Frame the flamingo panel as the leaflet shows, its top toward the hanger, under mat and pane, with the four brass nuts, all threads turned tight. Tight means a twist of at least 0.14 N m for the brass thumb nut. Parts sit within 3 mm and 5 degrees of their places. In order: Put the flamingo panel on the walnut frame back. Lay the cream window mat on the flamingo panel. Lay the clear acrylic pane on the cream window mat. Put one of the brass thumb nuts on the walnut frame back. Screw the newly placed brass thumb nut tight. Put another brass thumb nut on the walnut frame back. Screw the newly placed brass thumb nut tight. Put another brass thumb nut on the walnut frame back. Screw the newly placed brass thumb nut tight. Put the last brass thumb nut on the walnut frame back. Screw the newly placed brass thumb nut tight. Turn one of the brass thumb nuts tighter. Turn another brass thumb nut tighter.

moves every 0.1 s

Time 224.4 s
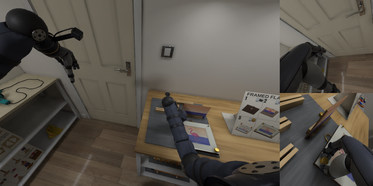C542 R567660358500600500600500498014t515532624i524560626m506562625r490543556l478541551e556631281 L426561353500600500529500404096t515512623i521394624m504394625r487393622l472396602e386550276

R500499500500494500500t500499500i500501500m500500499
R500499500500484500500t500498499i500502499m500502499e516503490
R500499499500473500500t500497499i500503499m500503499
R500499499500460500500t500496500i500505500m500504500
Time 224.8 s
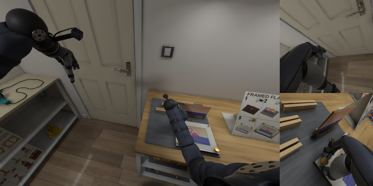C542 R567659358500600500596500528020t515529623i524563625m506565624r490543556l478541551e562632277 L426561353500600500529500404096t515512623i521394624m504394625r487393622l472396602e386550276

R500500499500450500500t500494501i500508501m500505501r500500503l501498503e548499468
R500500499500445500500t500496501m500504501r500498506l501498505
R500500499500444501500i500503500r500499504l500499504
R500500499500444501500r500498505l500500502
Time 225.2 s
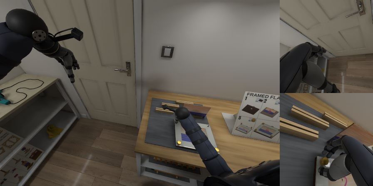C542 R567660358501600499546500589030t514524625i524569626m506569625r490542561l478540555e584629265 L426561353500600500529500404096t515512623i521394624m504394625r487393622l472396602e385550276

R500500500500444501500m500501500l500500502e564466488
R500500500500444501500r500498503
R501500500500445501500r500500502l500500502
R501500500500449502500r500500502l500500502
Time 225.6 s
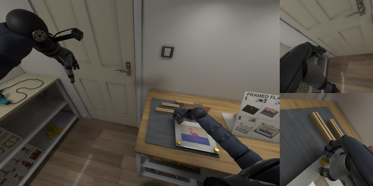C542 R567660358502600499465501594031t514524625i524569625m506570625r490540565l478539558e610613264 L426561353500600500529500404096t515512623i521394624m504394625r487393622l472396602e385550276

R502499501500453502500e529461521
R502499501500455501500
R502499501500456501500l501500501
R502499502500455501500
